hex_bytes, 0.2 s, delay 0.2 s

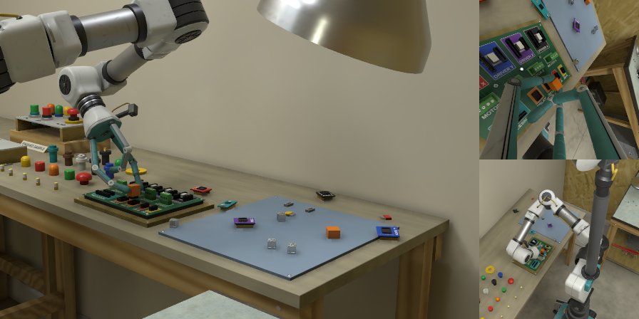R -222 359 1338, 52 70 -50, -34 -37 -87, 41, tips 0 -18 200, -38 -22 123, -15 10 200. Base. Camera 418, 0 22 98, 100 -2 0

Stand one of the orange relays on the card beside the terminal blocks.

7FD7FC805800800800D9F800800800800800800800800800800800800
